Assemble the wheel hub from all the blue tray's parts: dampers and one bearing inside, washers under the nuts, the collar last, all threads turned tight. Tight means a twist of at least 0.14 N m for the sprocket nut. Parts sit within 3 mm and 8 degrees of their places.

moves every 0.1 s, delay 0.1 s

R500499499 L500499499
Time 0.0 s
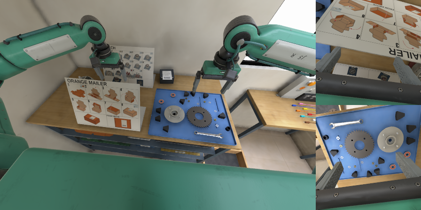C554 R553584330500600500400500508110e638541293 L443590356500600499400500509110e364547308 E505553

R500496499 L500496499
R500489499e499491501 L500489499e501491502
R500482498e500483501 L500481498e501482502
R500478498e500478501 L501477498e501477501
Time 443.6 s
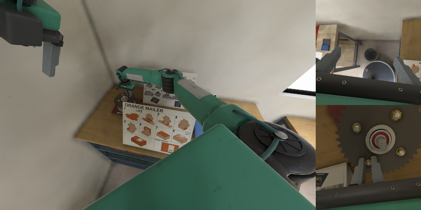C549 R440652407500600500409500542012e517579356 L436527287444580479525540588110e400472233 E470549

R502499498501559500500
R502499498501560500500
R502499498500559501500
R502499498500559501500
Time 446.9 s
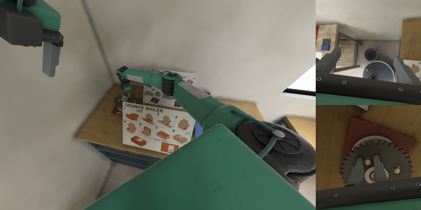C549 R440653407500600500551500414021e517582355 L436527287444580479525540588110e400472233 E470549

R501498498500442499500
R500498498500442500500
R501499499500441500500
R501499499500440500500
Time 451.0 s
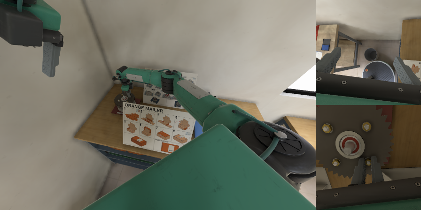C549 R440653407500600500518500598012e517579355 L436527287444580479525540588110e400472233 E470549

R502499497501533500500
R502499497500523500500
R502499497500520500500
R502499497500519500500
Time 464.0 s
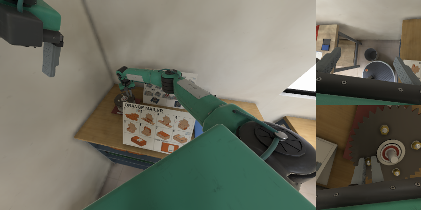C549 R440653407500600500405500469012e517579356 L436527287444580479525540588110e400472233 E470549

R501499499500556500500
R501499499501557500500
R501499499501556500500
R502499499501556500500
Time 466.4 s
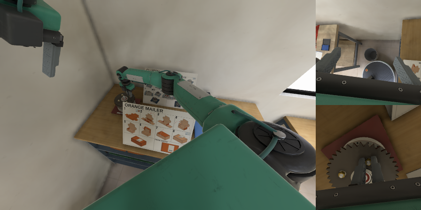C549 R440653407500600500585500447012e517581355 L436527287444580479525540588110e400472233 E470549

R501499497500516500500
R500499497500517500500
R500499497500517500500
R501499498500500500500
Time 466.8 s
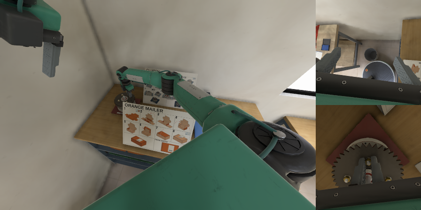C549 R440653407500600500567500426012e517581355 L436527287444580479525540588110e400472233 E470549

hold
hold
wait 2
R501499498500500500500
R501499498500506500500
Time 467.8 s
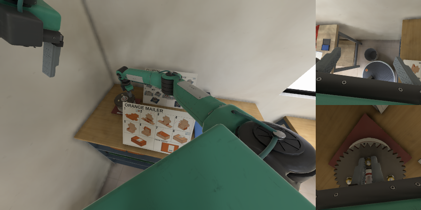C549 R441654407500600500563500423012e517581355 L436527287444580479525540588110e400472233 E470549

R501499498500501500512
hold
hold
R500498499
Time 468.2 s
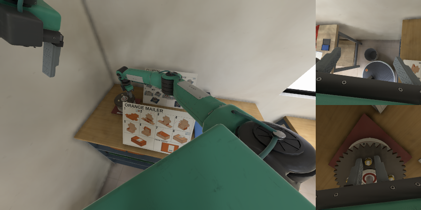C549 R441654407500600500562500422024e517581355 L436527287444580479525540588110e400472233 E470549

hold
hold
R501497498
R501490498
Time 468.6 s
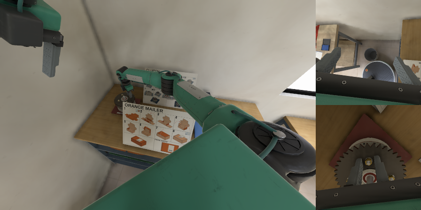C549 R440654407500600500562500422024e516581355 L436527287444580479525540588110e400472233 E470549

R504483498
R516477496
R532475493500501500500
R550482490500502501500
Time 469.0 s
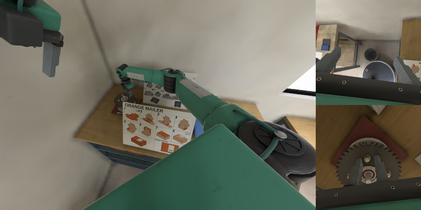C549 R445646406500600500562500422024e528577359 L436527287444580479525540588110e400472233 E470549

R562493487499503501500
R568500487499504500500
R567500487499505500500
R566499486499506500500
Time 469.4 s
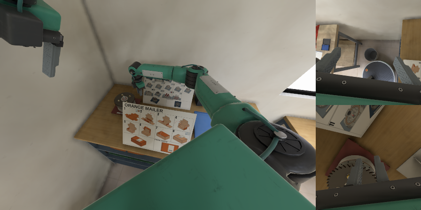C549 R470643402500600501558501419024e558577362 L436527287444580479525541588110e399472233 E470549

R567499485499507499500
R566500485500507499500
R566500486500506500500
R567500486499506500500
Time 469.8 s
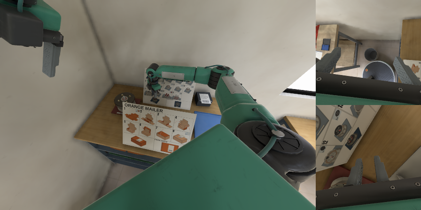C549 R498643397500600501550501413024e586575356 L435527287444580479525541588110e400472233 E470549

R566499486499507500500
R564499486499507500500
R564499486500506499500
R566498487500506499500
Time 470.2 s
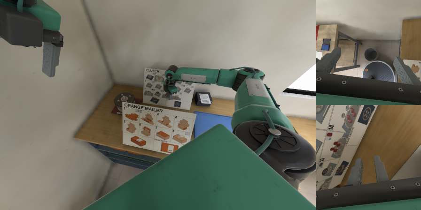C549 R523644392499600500542500409024e604573348 L435527287444580479525541588110e399472233 E470549

R565499487500506500500
R565499486499506500500
R565499485499506500500
R564498484500507500500
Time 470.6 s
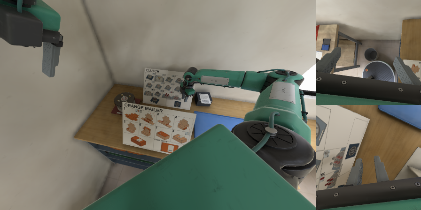C549 R551644387500600500534500406024e624566332 L435527287444580479525541588110e399473234 E470549

R564498482500507499500
R563498478500506499500
R561499475500506500500
R561499471500506500500e522480455
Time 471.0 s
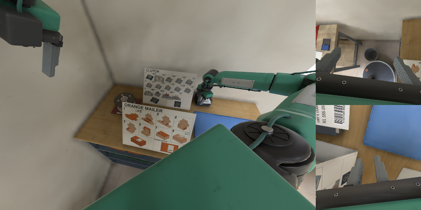C549 R582643379500600500524500403024e640554310 L435527287444580479525541588110e399473234 E470549

R560499469500506500500
R556498466500507500500
R555499463500507499500
R553498460500506500500e508480456
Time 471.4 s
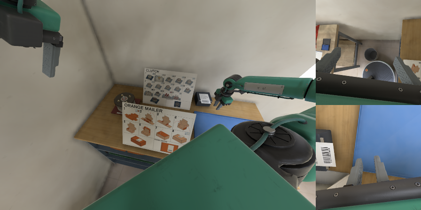C549 R607644366500600500514500401024e646544289 L435527287444580479525541588110e398473234 E470549

R552498458500506500500e506481454
R550498455500506500500e503482455
R547499453500506500500e501483456
R546499451500507500500e499486456
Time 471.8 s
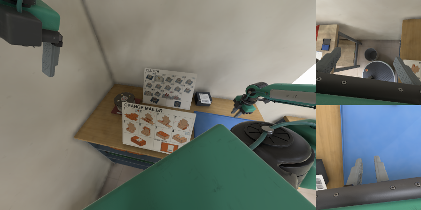C549 R627643351500600500507500400024e648538274 L435527287444580479525541588110e398473234 E470549

R544499450500507499500e496486459
R544499448499506500500e494487458
R543498449500506500500e493491460
R544499449500506500500e493496460
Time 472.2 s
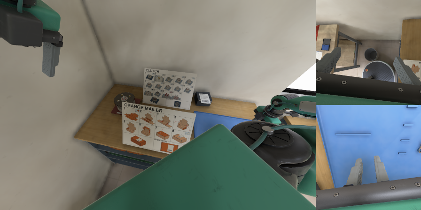C549 R649643327499600500496500400024e646530250 L435527288444580479525541588110e398473234 E470549

R543500449500506500500e493500464
R543501449499506500500e492492475
R543505449499506500500e493482494
R540516454500505499500e497485507
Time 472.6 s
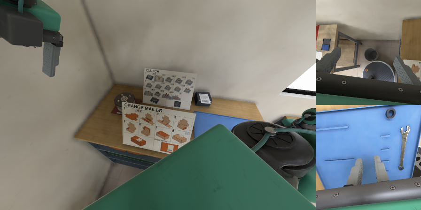C549 R668644306499600500487500401024e642527240 L435527288444580479525540588110e398473235 E470549

R536529459500504499500
R525542471500503499500
R514547482
R506538492
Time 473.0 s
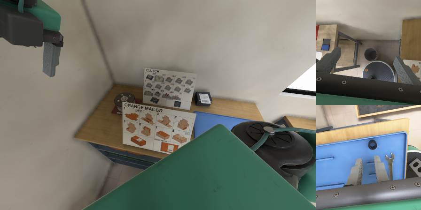C549 R681659291500600500481500402024e645535242 L435527288444580479525540588110e398473235 E470549

R501524497e505519505
R498510499
hold
hold
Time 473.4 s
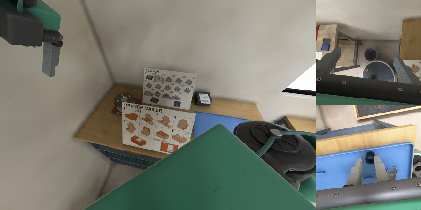C549 R682668290500600500481500402024e646540243 L435527288444580479525540588110e398473234 E470549

hold
hold
hold
R500499500
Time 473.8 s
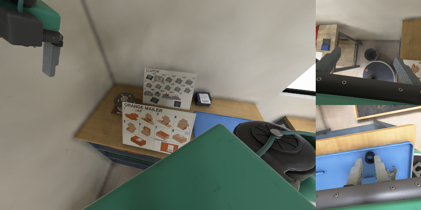C549 R682668290500600500481500402024e646540243 L435527288444580479525540588110e398473235 E470549

R499499500
hold
hold
hold
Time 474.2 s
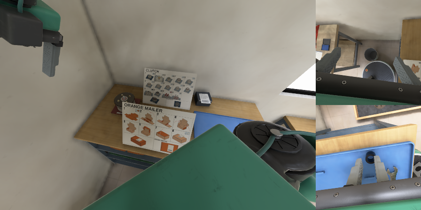C549 R682668290500600500481500402024e647540243 L435527288444580479525540588110e398473235 E470549

R497495498500501500522
R495491497
R495497497
R496505498
R498506499
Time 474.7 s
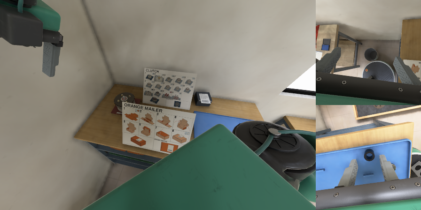C549 R680667290500600500480500402046e646538243 L435527288444580479525540588110e398473235 E470549

hold
hold
hold
hold
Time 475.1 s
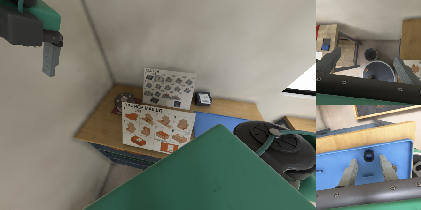C549 R680668290500600500480500402046e646539243 L435527288444580479525541588110e398473235 E470549

hold
R499499498
hold
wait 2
R499503499500500500490
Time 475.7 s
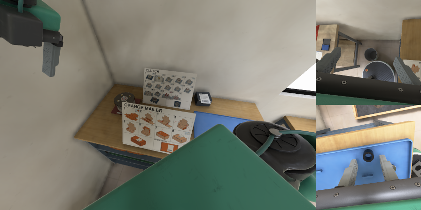C549 R680668289500600500480500402046e646539243 L435527288444580479525540588110e398473235 E470549

R499507499
R500512499
R500514500
R500512500
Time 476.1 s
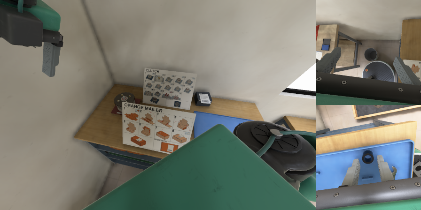C549 R680672289500600500480500402036e647543245 L435527288444580479525540588110e398473235 E470549

R500508499
hold
hold
hold
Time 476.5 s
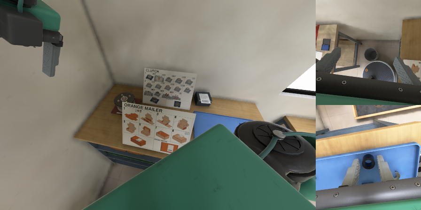C549 R680676289500600500480500402036e648544246 L435527288444580479525540588110e398473235 E470549

R499499499500500500484
hold
hold
hold
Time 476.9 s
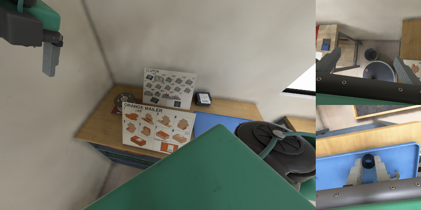C549 R680676289500600500480500402025e648544246 L435527288444580479525540588110e398473235 E470549

R500495499e499499496
R500487499500500500493e498494494
R499473499e496483493
R497457501500500500504e492470490
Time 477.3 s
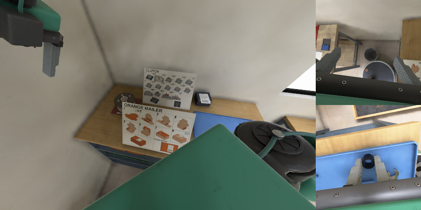C549 R680672289500600500480500402025e647543245 L435527288444580479525541588110e398473235 E470549

R492447506e489462490
R486442514e487454500
R477447525501499500500e488453515
R468459536501498501500e490462523
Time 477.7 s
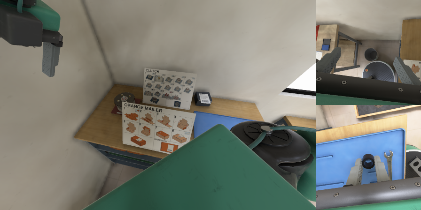C549 R676650294501600500480500402025e643526243 L435527288444580479525540588110e398473235 E470549

R462474544500498501500e494475528
R458486548500498501500e498486533
R457494548500497500500e501493537
R456497548501497500500
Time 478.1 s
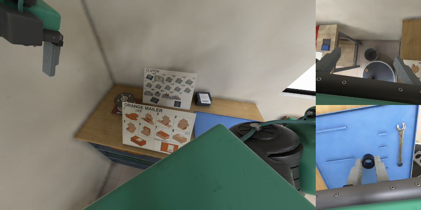C549 R659640313500600499484499401025e640513254 L435527288444580479525541588110e398473234 E470549

R456499548501498500500
R457499547501498500500e501506539
R456499548500497500500e503512535
R455499548500497501500
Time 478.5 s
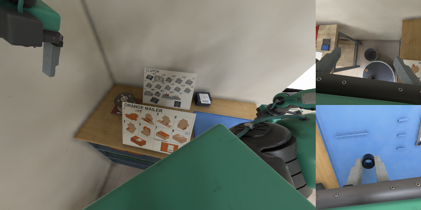C549 R641640334500600500487500401025e640513271 L435527288444580479525540588110e398473234 E470549

R454500546501498501500
R453499544501498500500
R451499541500497500500e502525533
R448499539500497500500e502531533
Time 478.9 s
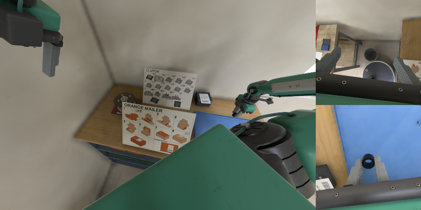C549 R621640353500600499491499400025e640519287 L435527287444580479525541588110e398473234 E470549

R446499537501498500500e501534533
R445499533501498500500e499537533
R443499530501497500500
R441499527
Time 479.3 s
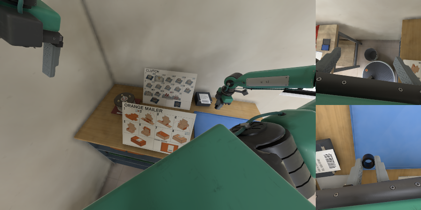C549 R598640369500600500495500400025e641534301 L435527287444580479525540588110e398473234 E470549

R438499524500498501500
R438499521500497501500
R437499517501497500500
R436499514501498500500
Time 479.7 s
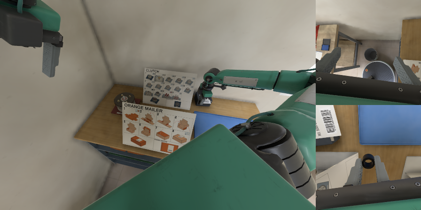C549 R572640379500600499499499400025e637554315 L435527287444580479525540588110e399473234 E470549

R434499511500498500500
R435499510500497500500
R434499508501497500500e457539535
R434499508501498500500e452534534
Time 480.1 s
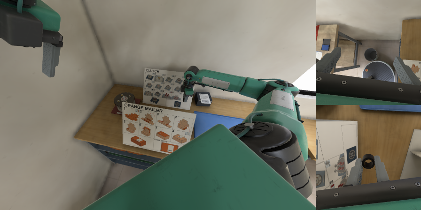C549 R540640385500600500503500400025e618580334 L435527287444580479525541588110e399473234 E470549

R435499508500498500500e448531532
R435499507500497500500e446523530
R435498508501497500500e444517528
R435498508501498501500e442514525
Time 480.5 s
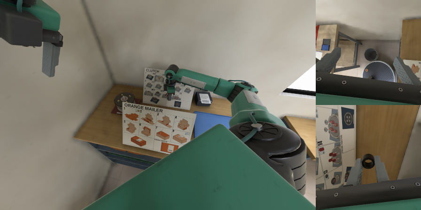C549 R516640388500600499506499400025e602589344 L435527287444580479525541588110e399473233 E470549

R434499507500498501500
R435499508501497500500
R435499508501497500500
R436499508501498500500
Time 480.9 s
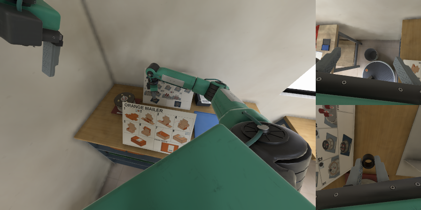C549 R488640392500600500510500400025e576594354 L435527287444580479525541588110e399472233 E470549

R435499508501498500500
R435498508501497501500
R435498508
R436498508501498501500
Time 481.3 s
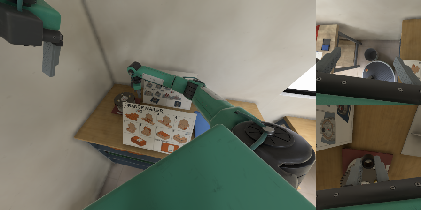C549 R457640397500600499513499401025e541593357 L436527287444580479525540588110e400472233 E470549

R438499508
R442500508
R455503506
R476509503501500500500
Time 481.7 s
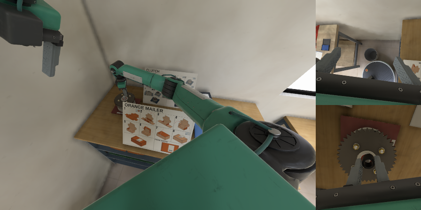C549 R434640400500600499515499401025e519588354 L436527287444580479525540588110e400472233 E470549

R491510502
hold
hold
hold
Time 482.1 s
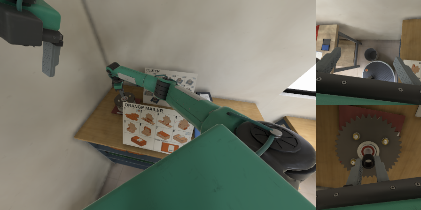C549 R430643401500600500515500401025e509586350 L436527287444580479525540588110e400472233 E470549

hold
hold
hold
R502499498
